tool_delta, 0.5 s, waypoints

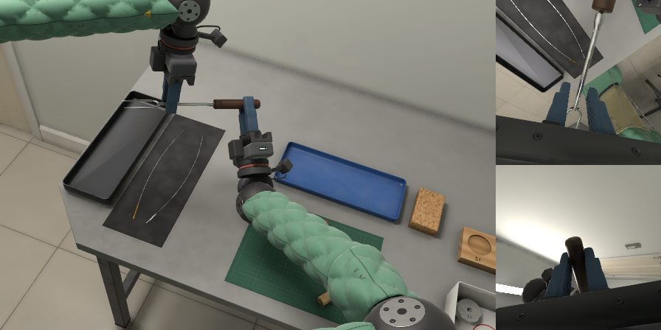R 62 767 780, -16 -49 86, -30 85 43, 18. L -91 731 736, -13 97 -21, 31 -16 -93, 24. Camera 1018, 7 78 63, 100 -9 0

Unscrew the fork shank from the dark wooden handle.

R500499500500500500482 L500504501606500500500
